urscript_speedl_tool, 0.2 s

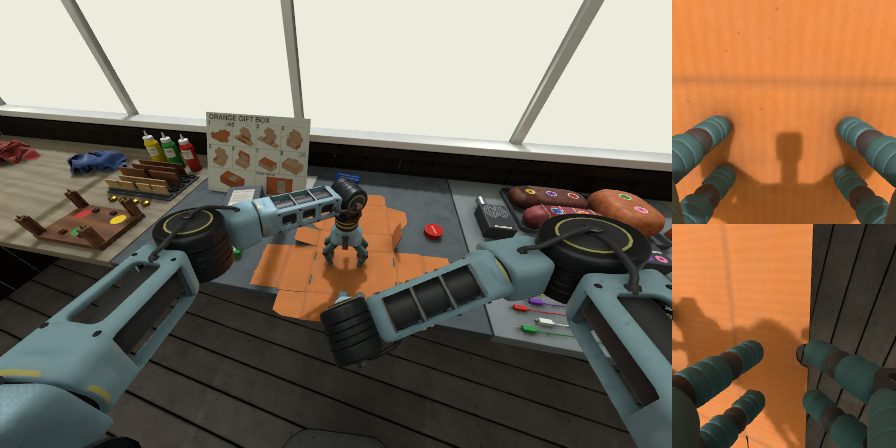R 32 496 226, 6 88 47, -9 48 -87, 24, tips 19 -20 131, 19 20 132, -19 20 131, -19 -21 131. L 26 521 415, 0 100 0, 100 0 -10, 66, tips 19 41 131, 19 -41 131, -19 -41 131, -19 42 131. Base. Head 6 43. Camera 537, 0 68 73, 100 0 0

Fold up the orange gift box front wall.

speedl(in_tool([0.000, -0.007, 0.006, 0.00, 0.00, 0.00]), a=5) # right
rq_move(199) # right
set_thumb([0.000, 0.000, 0.000]) # right
set_index([0.000, 0.000, 0.000]) # right
set_middle([0.000, 0.000, 0.000]) # right
set_ring([0.000, 0.000, 0.000]) # right
speedl(in_tool([0.000, 0.000, 0.000, 0.00, 0.00, 0.00]), a=5) # left
rq_move(105) # left
set_thumb([0.000, 0.000, 0.000]) # left
set_index([0.000, 0.000, 0.000]) # left
set_middle([0.000, 0.000, 0.000]) # left
set_ring([0.000, 0.000, 0.000]) # left
set_base([0.000, 0.000, 0.00])
set_head([0.00, 0.00])
